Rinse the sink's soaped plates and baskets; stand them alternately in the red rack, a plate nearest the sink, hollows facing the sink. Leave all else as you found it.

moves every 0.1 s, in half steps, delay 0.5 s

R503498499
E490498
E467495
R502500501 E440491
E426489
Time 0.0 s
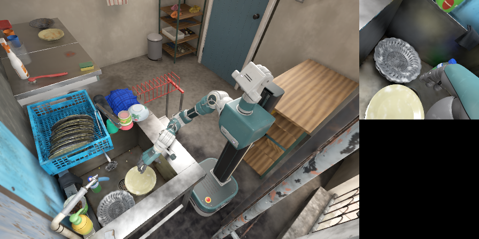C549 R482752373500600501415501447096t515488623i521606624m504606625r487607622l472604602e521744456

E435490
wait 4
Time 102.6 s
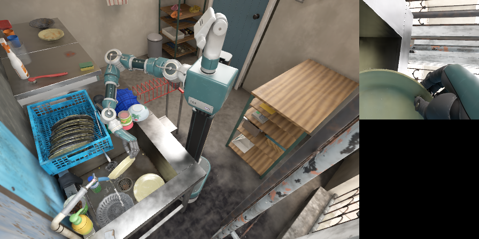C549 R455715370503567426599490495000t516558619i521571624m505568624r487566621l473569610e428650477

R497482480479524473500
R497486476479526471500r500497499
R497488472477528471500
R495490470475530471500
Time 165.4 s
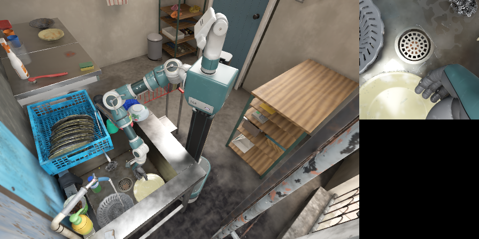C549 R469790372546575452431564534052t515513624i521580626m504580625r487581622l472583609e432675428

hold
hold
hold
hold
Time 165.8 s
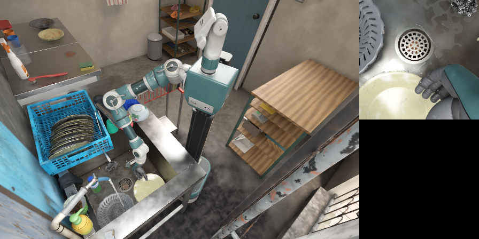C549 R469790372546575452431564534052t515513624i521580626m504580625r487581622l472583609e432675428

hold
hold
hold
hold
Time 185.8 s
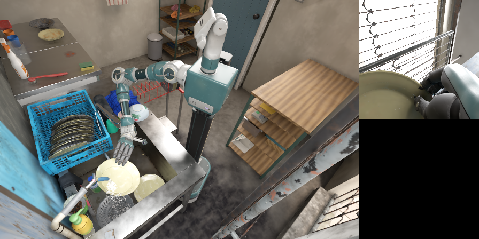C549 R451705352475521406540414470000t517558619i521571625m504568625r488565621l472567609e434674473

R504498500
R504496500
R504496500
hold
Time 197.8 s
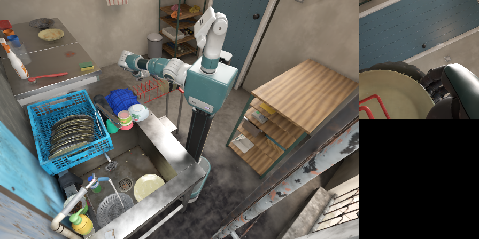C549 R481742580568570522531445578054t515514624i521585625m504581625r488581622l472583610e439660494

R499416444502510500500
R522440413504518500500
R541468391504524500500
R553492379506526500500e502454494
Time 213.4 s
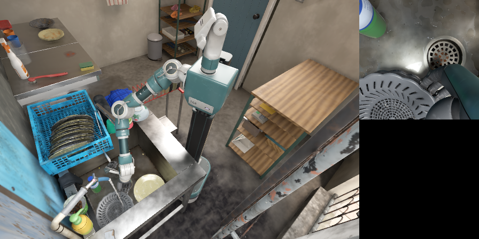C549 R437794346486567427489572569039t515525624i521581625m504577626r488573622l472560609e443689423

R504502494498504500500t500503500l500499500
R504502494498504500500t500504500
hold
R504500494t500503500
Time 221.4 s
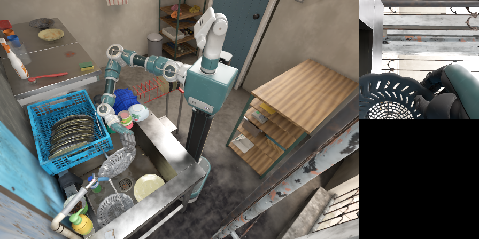C549 R452706370506556417595471487000t517560618i521571625m504569624r487567621l473569609e430645482

R501502464475534467500e503558480
R501506462473536465500
R503510462473540465500
R505516466475540465500
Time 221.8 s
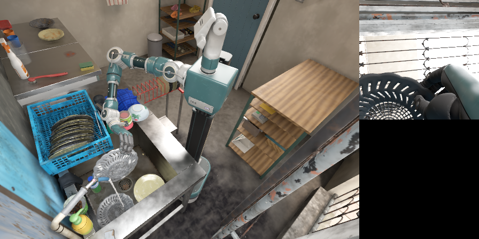C549 R451703365500543410582448475000t517560618i521571625m504569624r487567621l473569609e430649482

R505514478481532472500
R504510488488524482500
hold
R502500498496504498500
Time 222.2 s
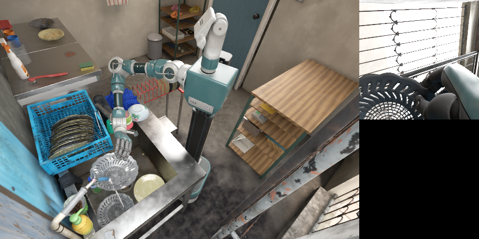C549 R450703357486528405559425470000t517560618i521571625m504569624r487567621l473569609e431661478

hold
hold
Rt500509495m500494498r500501500l500501500
hold
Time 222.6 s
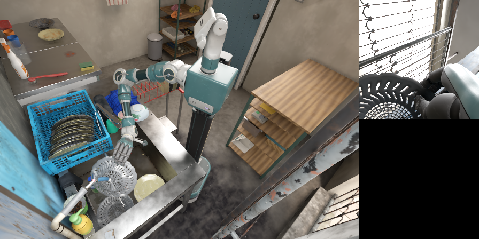C549 R450706352471521407538413469000t517560618i521571625m504569624r487567621l473569609e436677474

R506498500
Rr500499500l500499500
hold
hold
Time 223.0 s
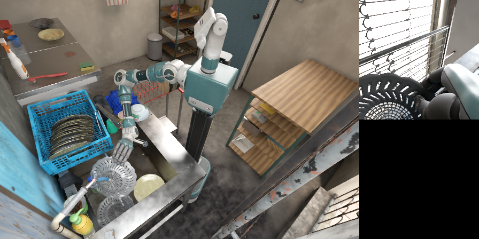C549 R450706352470520407537412469000t517560618i521571625m504569624r487567621l473569609e436678474

R506502500500504500500
R510506500500508500500
R520508499500508500500
R526506499500508500500
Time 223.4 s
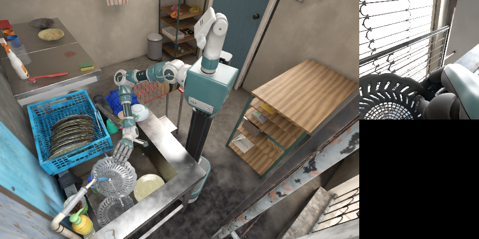C549 R450706352470520407538412470000t517559618i521571625m504569624r487567621l473570609e436678474

R528502499
R524500499
hold
R504500500
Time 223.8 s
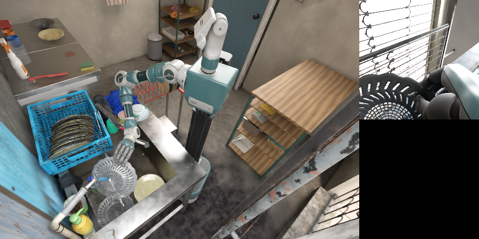C549 R451707352467520408536412468000t517559618i521571625m504569624r487567621l473569609e437680474

R490498502
R480498505
R474498505
R472498505
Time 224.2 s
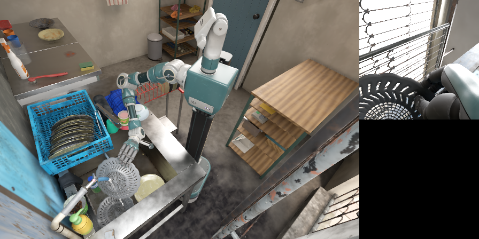C549 R456708351465520409535412467000t517559618i521571625m504569624r487567621l473569609e439683474

R474498505
R478498503
R486498502
R492498502
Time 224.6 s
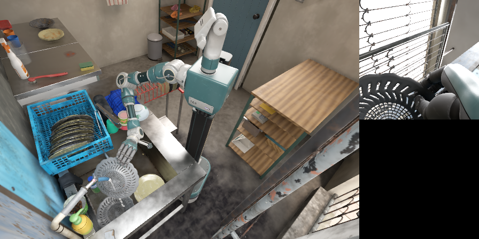C549 R453708352465520409535412467000t517559618i521571625m504569624r487567621l473569609e439682474

R502500502
R510498500500500502500
R520496501500498502500
R526492509502494504500
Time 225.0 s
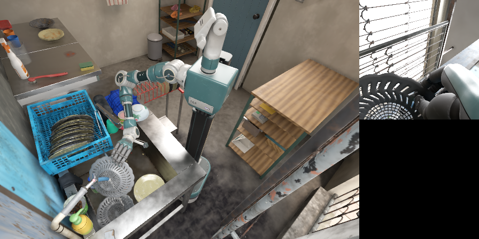C549 R447708353465520409535412467000t517559618i521571625m504569624r487567621l473569609e438680475

R539480529504482508500
R547466551504470514500
R554458579507458520500
R555456599511452524500
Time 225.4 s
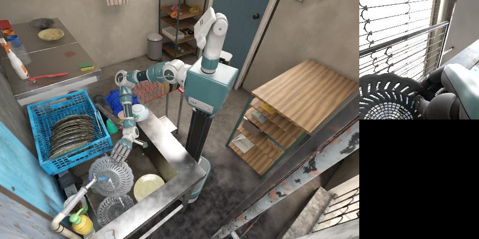C549 R447708353465520409536413467000t517559618i521571625m504569624r487567621l473569609e437680475

R549462613511448526500
R541474621511448524500
R533484629511450522500
R528492633511452520500
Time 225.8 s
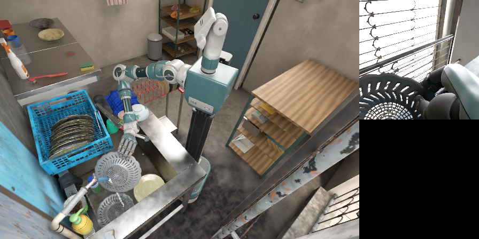C549 R456703360477521405546416471000t517559618i521571625m504569624r487567621l473569609e435672478

R522498635513454520500
R518502636514456518500e516410498
R514502638514458516500t499509495i500487497m501493498r500501500l500501500
R510504638516460512500
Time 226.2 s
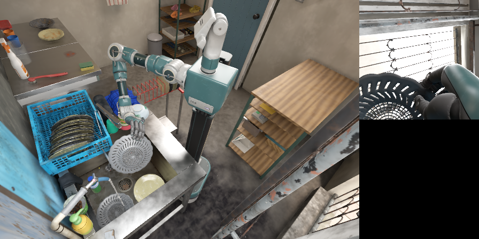C549 R466696383507527404568428485000t517560618i521571625m504569624r487567621l473569609e431644485

R508504640518462512500
R508504638518464510500t499510495r500498500l500499500
R508502638518466508500
R506502638518466508500
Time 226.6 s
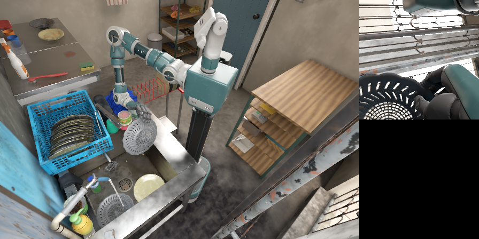C549 R471696411532538413579438502000t517559618i521571625m504569624r487566621l473569609e434621486

R504500640518468508500t499511494r500501500
R504498640518470508500
R506498638518470508500
R506498638518470508500m500492497r500498500
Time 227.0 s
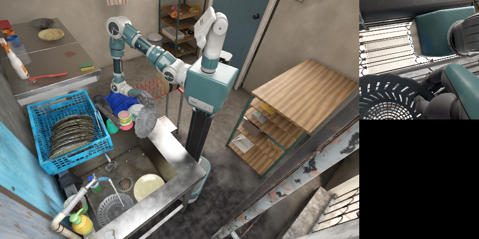C549 R473697441549550429581443516000t517559618i521571625m504569625r487567621l473569609e437607483

R504500640516470506500
R504500640516470506500
R502502638514470508500r500501500
R500504638512468508500
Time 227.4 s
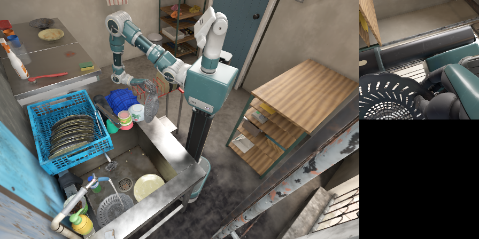C549 R474697470559561447579445526000t517560618i521571625m504569625r487567621l473569609e438601480

R498504638510466506500
R498504640508464504500
R496506638506460502500r500499500
R494508638506458500500
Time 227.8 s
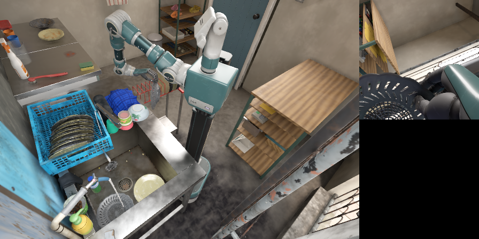C549 R475697499565568467575445536000t517560619i521571625m504569625r487566622l473569609e438601478

R490508636504456498500
R488510634502454494500
R485512630502454492500
R485512620502456492500r500501500
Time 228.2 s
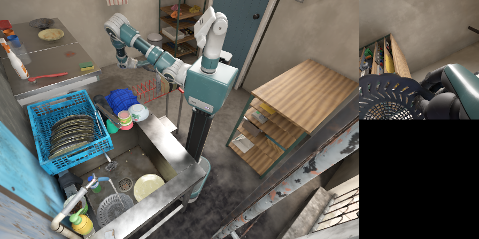C549 R475698529568572487567445550000t517560619i521571625m504569625r487567622l473569609e436605479

R486510590502466492500
R492506558502476494500
R497504528500486498500t500511494r500499499
hold
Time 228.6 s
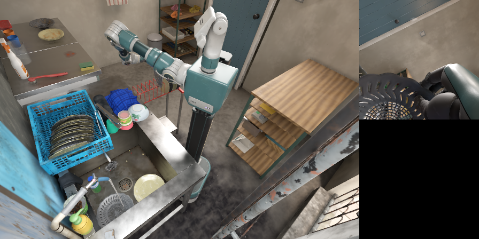C549 R473700557571570509548443567000t517560619i521571625m504569625r487566622l473569609e434615482

hold
Rr501498500
hold
R502498498502500500500
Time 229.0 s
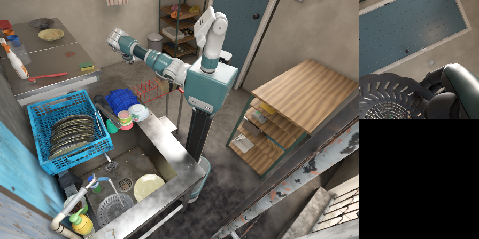C549 R470702575571566524530441575000t517560619i521571625m504569625r487567622l473569609e432625485

R502502498i499486496r500501500
R502510498500500500500
R504524496498500502500
R504538496496498504500r500498500
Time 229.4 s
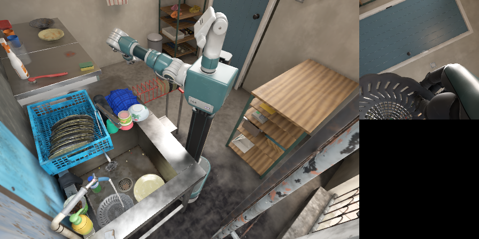C549 R470702576571566525529441575000t517560619i521571625m504569625r488566621l473569609e432625485

R504548496
R502552494498500504500
R502554494500500506500r500501500
R502558494500500508500
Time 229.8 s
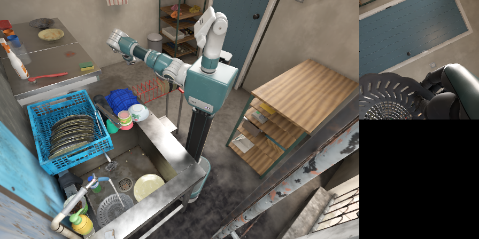C549 R471704576571566525529441575000t517560619i521571625m504569625r488567621l473569609e432626486

R502560492500500508500
R502558492500500508500
R502554494500500508500r500499500
R504550494502498506500
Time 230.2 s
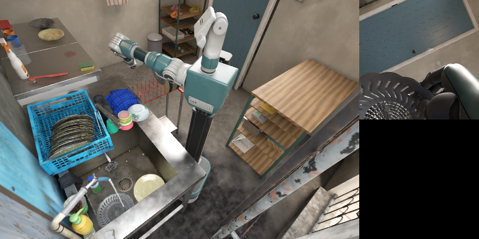C549 R471713575569568524530443576000t517560619i520571625m504569625r488566621l473569609e433632488

R504546494502498504500
R504542496502500504500
R502534498
R502524498500500502500
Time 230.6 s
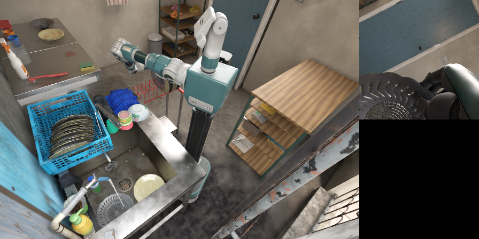C549 R471727574565572524534445576000t517560619i520571625m504569625r488567621l473569609e434640490

R502516498
R502510498
R500506498
hold
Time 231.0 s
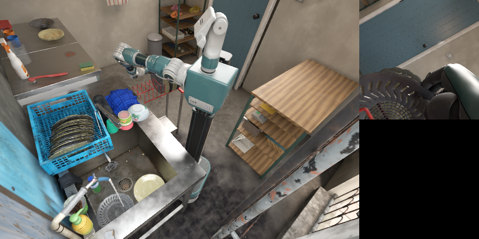C549 R471736574562574525535445576000t517560619i520571625m504569625r488566621l473569609e435647491

hold
hold
hold
hold
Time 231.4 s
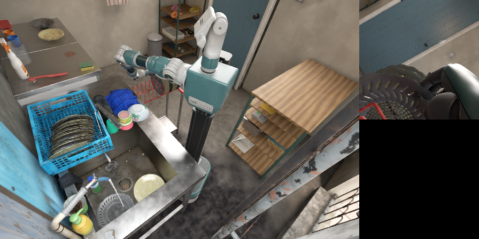C549 R471740574562574525535445576000t517560619i520571625m504569625r488566621l473569609e436651492

R500498494
hold
hold
hold
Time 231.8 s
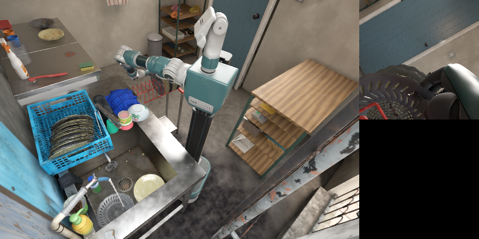C549 R471740574562574525535445576000t517560619i520571625m504569625r488566621l473569609e436652492

Rt500507496i500491498m500495498r500501500
Rt500502499i500498499m500499499r500501500
Rt500499500i500501500m500501500l500501500
Rt500498500i500501500m500501500r500501500l500502500
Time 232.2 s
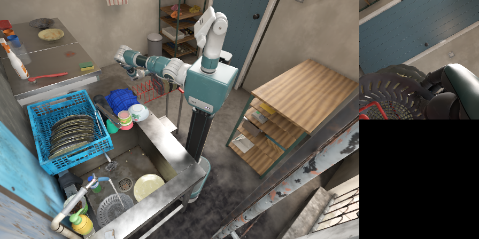C549 R471740574562574525535445576000t517560619i520571625m504569625r488566621l473569609e436651492

Rt500497500i500501500m500501500r500502500l500503500
Rt500497501i500502500m500502500r500503500l500503500
Rt499485503i500507500m500507500r500507500l500507500
Rt498469505i500512500m500512500r500512500l500509500
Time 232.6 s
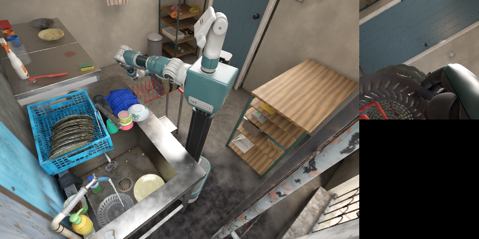C549 R471740574562574525535445576000t517559619i520573625m504570625r488567621l473569609e436651492

Rt498463504i500515500m500515500r500514500l500512501
Rt499471502i500510500m500510500l500508500
Rt499483501i500503500m500504500r500503500l500505500
Ri500498500m500498500r500498500l500500499
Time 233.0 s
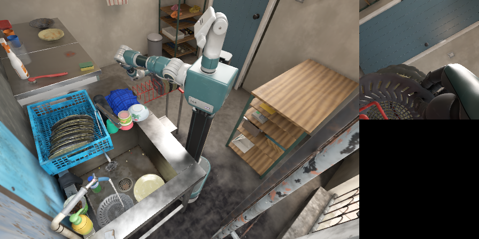C549 R471740574562574525535445576002t517556619i521575625m504572625r488569621l473572609e436651492

Ri500496500m500496500l499498500
Rt500499500i500496500m500495500
Ri500496500m500496500
R500496498i500496500
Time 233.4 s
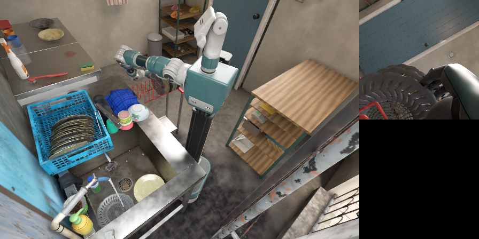C549 R471740574562574525535445576055t515519624i521590625m504587625r488584622l473585609e436651492

R498492496i500495500
R492480496
R484466494
R474446493
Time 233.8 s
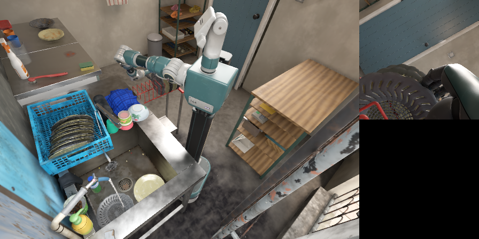C549 R471740574562574525535445576055t515514625i521586625m504582625r488581622l472583609e436651492

R474430487
R481414472498502500500
R497414452496510502500
R522432421492522506500
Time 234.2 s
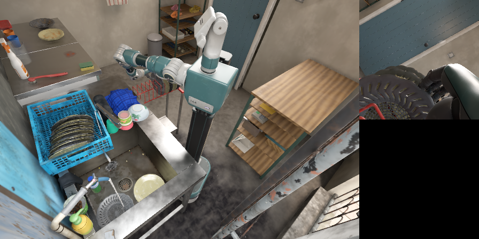C549 R470738574562574525535445576052t515514625i520581625m504581625r488581622l472583609e436650492

R547460399486532506500
R563484384482538506500
R567502380480540505500
R567510378480542503500
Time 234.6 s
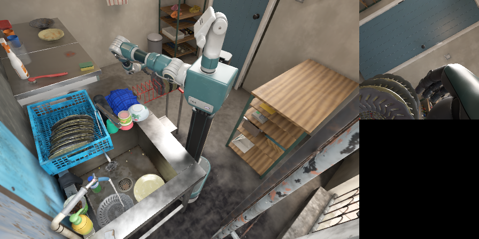C549 R465723570562575524536446576052t515514625i520580625m504581625r488581622l472583609e433637489

R567514376480540499500
R567516374478538499500
R565518374476536497500
R561518372476534495500
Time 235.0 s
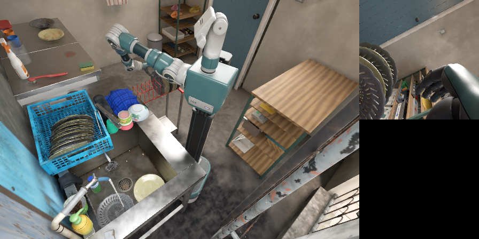C549 R474716548561579503555455570052t515514625i520580625m504581625r488581622l472583609e433620484

R557518370478532495500e506512518
R555518369478530495500e504518518
R551516369476528493500e500528516
R546516367476526493500e498536516
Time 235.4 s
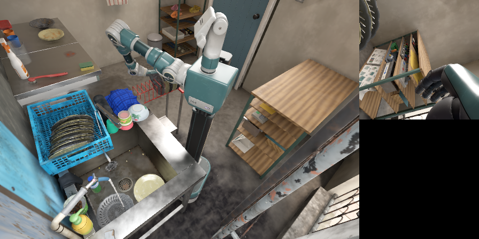C549 R487719522558578475573465559052t515514625i520580625m504581625r488581622l472583609e435614484

R542514365478524493500
R540512363478522493500
R536512361478520493500
R530510359478516493500
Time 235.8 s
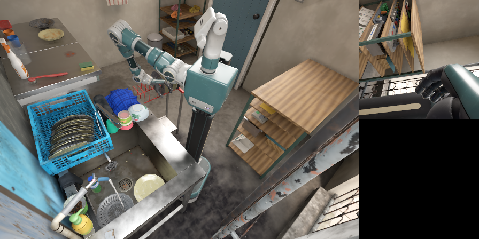C549 R498722495552570451583470547052t515514625i520580625m504581625r488581622l472583609e436615487

R524508357478512495500
R518506357478510497500
R512506356480508499500
R504508356482504502500
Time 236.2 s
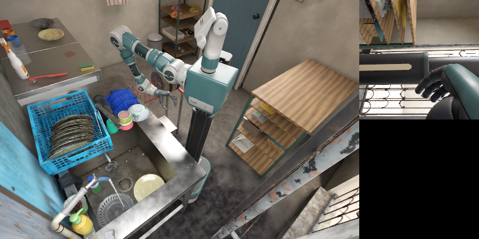C549 R506724466546558433589473537052t515514625i520580625m504581625r488581622l472583609e435623489

R496508356480500507500
R488510356480498513500
R480514358480494519500
R470520363483492524500
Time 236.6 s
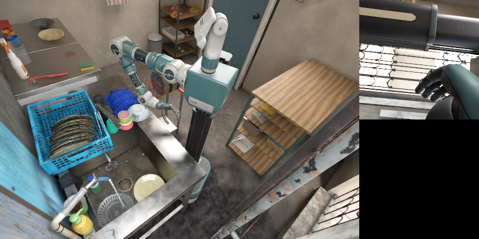C549 R510725437542546422591475534052t515514625i520580625m504581625r488581622l472583609e433636489

R462526369483490530500e486552432
R457532379485486538500
R453538389487484544500
R451546405489480548500
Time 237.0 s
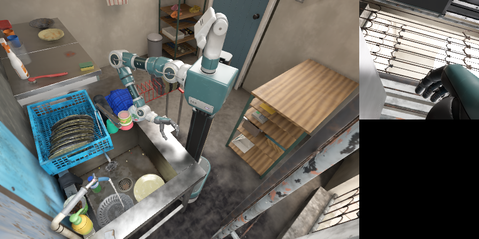C549 R508727407540537416592485537052t515514625i520580625m504581625r488581622l472583609e432651484

R450552423491478552500
R452558441493474554500
R457564457495472554500
R461568471495470554500
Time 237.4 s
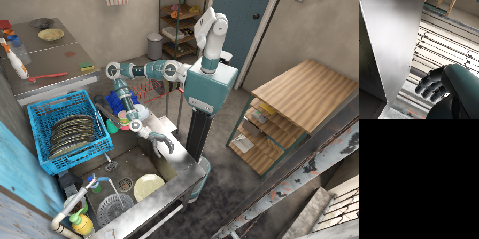C549 R500733381540537416588511546052t515514625i520580625m504581625r488581622l472583609e429663470

R466570483493466554500
R468570493493464554500e504500440
R470570501493462552500e507502446
R470570507491458550500e509508454
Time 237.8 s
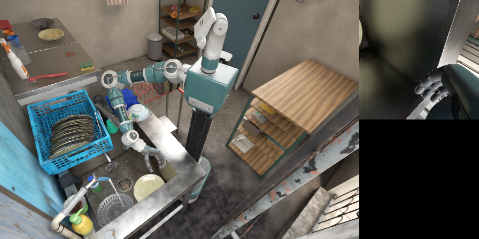C549 R489744366539546420568543558052t515514625i520580625m504581625r488581622l472583609e427666453

R472570513491456548500
R472566515489452546500
R474564517489450544500
R475564521489448540500
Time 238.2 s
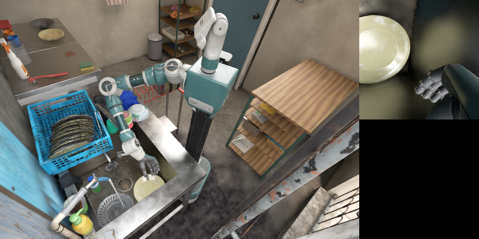C549 R482760363539557427531566568052t515514625i520580625m504581625r488581622l472583609e427667440

R477560523489446538500
R477556523489446536500
R481548521489452532500e512520492
R488534516493464524500
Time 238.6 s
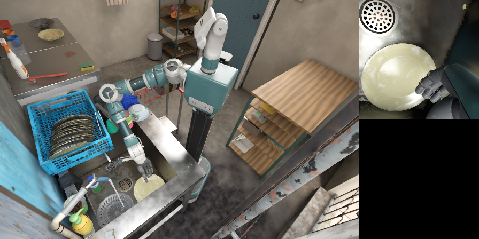C549 R475774365541565436485574566052t515514625i520580625m504581625r488581622l472583609e429669432

R494520510496476514500
R498510506
hold
R502498500500500502500
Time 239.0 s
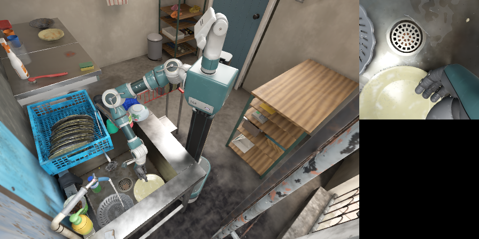C549 R470787370546572448443569545052t515514625i520580625m504581625r488581622l472583609e432674429

hold
hold
hold
hold
